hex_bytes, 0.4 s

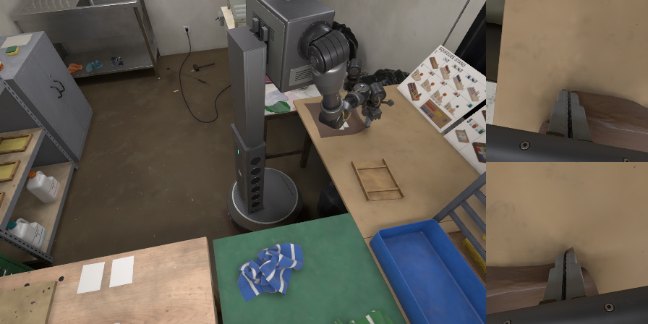R 647 992 1065, 14 99 3, 18 1 -98, 2. L 606 991 1288, 14 99 3, 18 0 -98, 2. Base. Camera 1864, -3 77 63, 100 4 0

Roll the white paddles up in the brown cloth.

8977FF8B98107857FEB888888058B57FB786800FFF800800800
